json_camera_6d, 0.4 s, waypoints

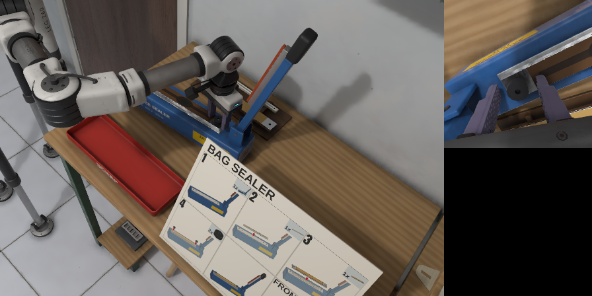R -9 -79 1068, -8 59 81, -64 -65 41, 46. Base. Camera 1725, 9 -59 -81
{"arm": {"position": [-0.009, -0.079, 1.068], "rotation": [-0.762, 0.484, -0.430, -0.643, -0.648, 0.408], "gripper": 0.046}, "base": [0.000, 0.000, 0.000]}

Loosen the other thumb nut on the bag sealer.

{"arm": {"position": [-0.009, -0.079, 1.068], "rotation": [-0.763, 0.483, -0.429, -0.641, -0.649, 0.409], "gripper": 0.008}, "base": [0.000, 0.000, 0.000]}
